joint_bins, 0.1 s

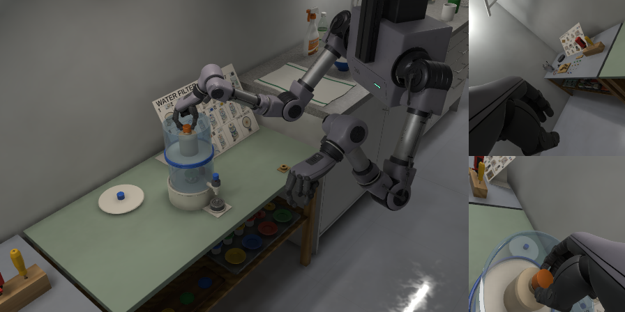R joints 36 -3 85 -17 -86 21, 640 -289 331, 0 1 -100, 91 -41 0, 24, tips 15 28 124, 22 68 125, 5 67 125, -12 41 57, -27 39 52. L joints 17 15 133 0 -98 0, 495 360 437, 25 26 -93, -97 -1 -26, 24, tips 15 -27 124, 22 -67 126, 5 -66 125, -11 -40 66, -27 -38 59. Torso joints 561. Base. Camera 945 1213 1245, -25 -78 -57, -94 33 -3

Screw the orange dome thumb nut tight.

135 123 111 106 119 168 25 128 128 128 128 128 128 128 128 128 128 128 128 128 128 128 128 128 128 128 128 128 65 128 128 128 128 128 128 128 128 128 128 128 128 128 128 128 128 128 128 128
